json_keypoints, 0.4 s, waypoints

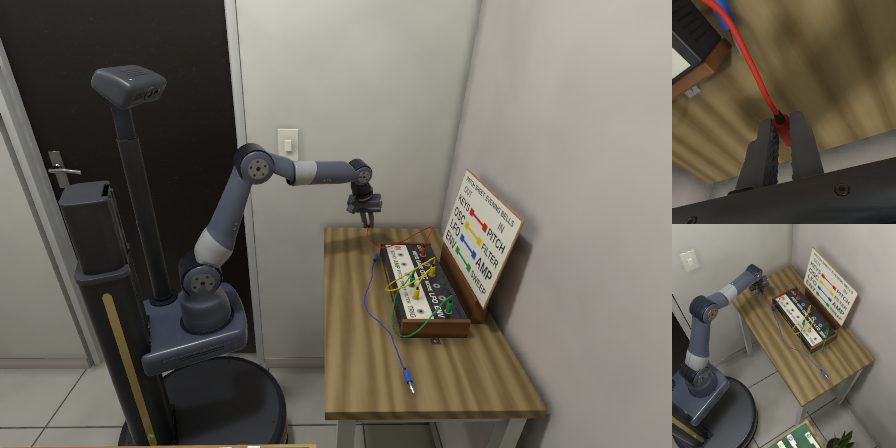R 643 15 96, 30 10 -95, -75 64 -17, 13. Base. Camera 18 -983 696, 39 80 -46, 90 -43 3
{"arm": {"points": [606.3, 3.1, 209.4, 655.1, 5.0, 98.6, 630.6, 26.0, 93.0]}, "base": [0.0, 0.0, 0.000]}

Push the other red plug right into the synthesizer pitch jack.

{"arm": {"points": [611.1, -4.8, 254.9, 654.6, -31.2, 145.7, 636.4, -25.3, 139.0]}, "base": [0.0, -0.1, 0.000]}
